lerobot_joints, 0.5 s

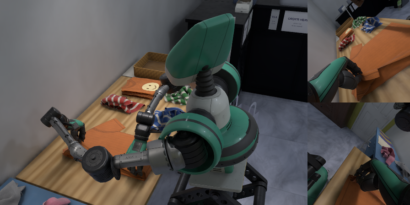R joints 74 31 -89 126 60 -56 9, 291 86 41, 0 0 -100, 5 100 0, 0, tips 15 51 119, 24 58 125, 4 56 124, -13 52 122, -28 54 109. L joints 81 22 -65 58 100 -80 -67, 595 55 95, 0 0 -100, 11 99 0, 0, tips 14 -47 121, 21 -58 126, 4 -57 126, -12 -50 122, -28 -52 109. Torso joints 211. Base. Camera -108 918 978, 31 -78 -55, -94 -35 -3
{"right_j1.pos": 74.1, "right_j2.pos": 31.3, "right_j3.pos": -89.1, "right_j4.pos": 126.1, "right_j5.pos": 60.2, "right_j6.pos": -56.2, "right_j7.pos": 8.6, "right_grip.pos": 0, "right_thumb_x.pos": 15.4, "right_thumb_y.pos": 50.7, "right_thumb_z.pos": 119.3, "right_index_x.pos": 24.0, "right_index_y.pos": 58.0, "right_index_z.pos": 125.4, "right_middle_x.pos": 3.5, "right_middle_y.pos": 56.4, "right_middle_z.pos": 124.2, "right_ring_x.pos": -12.5, "right_ring_y.pos": 52.0, "right_ring_z.pos": 121.6, "right_little_x.pos": -28.0, "right_little_y.pos": 54.3, "right_little_z.pos": 109.3, "left_j1.pos": 81.2, "left_j2.pos": 21.7, "left_j3.pos": -65.0, "left_j4.pos": 58.0, "left_j5.pos": 99.7, "left_j6.pos": -80.1, "left_j7.pos": -66.5, "left_grip.pos": 0, "left_thumb_x.pos": 13.8, "left_thumb_y.pos": -47.4, "left_thumb_z.pos": 120.5, "left_index_x.pos": 21.0, "left_index_y.pos": -57.9, "left_index_z.pos": 126.1, "left_middle_x.pos": 3.6, "left_middle_y.pos": -57.3, "left_middle_z.pos": 125.8, "left_ring_x.pos": -12.4, "left_ring_y.pos": -50.2, "left_ring_z.pos": 121.8, "left_little_x.pos": -27.8, "left_little_y.pos": -51.9, "left_little_z.pos": 109.3, "t1.pos": 211.0, "forward.pos": 0.0, "left.pos": 0.0, "turn_left.pos": 0.0}

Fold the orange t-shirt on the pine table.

{"right_j1.pos": 74.0, "right_j2.pos": 33.4, "right_j3.pos": -89.3, "right_j4.pos": 127.7, "right_j5.pos": 59.8, "right_j6.pos": -56.6, "right_j7.pos": 8.7, "right_grip.pos": 0, "right_thumb_x.pos": 19.6, "right_thumb_y.pos": 70.0, "right_thumb_z.pos": 108.1, "right_index_x.pos": 20.0, "right_index_y.pos": 38.9, "right_index_z.pos": 117.3, "right_middle_x.pos": 4.9, "right_middle_y.pos": 49.4, "right_middle_z.pos": 121.2, "right_ring_x.pos": -12.5, "right_ring_y.pos": 51.8, "right_ring_z.pos": 121.5, "right_little_x.pos": -27.0, "right_little_y.pos": 54.8, "right_little_z.pos": 109.3, "left_j1.pos": 82.4, "left_j2.pos": 10.5, "left_j3.pos": -65.8, "left_j4.pos": 43.8, "left_j5.pos": 99.8, "left_j6.pos": -84.5, "left_j7.pos": -79.4, "left_grip.pos": 0, "left_thumb_x.pos": 19.3, "left_thumb_y.pos": -71.0, "left_thumb_z.pos": 107.1, "left_index_x.pos": 19.7, "left_index_y.pos": -35.5, "left_index_z.pos": 116.0, "left_middle_x.pos": 4.3, "left_middle_y.pos": -46.2, "left_middle_z.pos": 120.4, "left_ring_x.pos": -12.4, "left_ring_y.pos": -50.1, "left_ring_z.pos": 121.8, "left_little_x.pos": -27.7, "left_little_y.pos": -51.9, "left_little_z.pos": 109.3, "t1.pos": 210.9, "forward.pos": -0.1, "left.pos": 0.0, "turn_left.pos": 0.0}
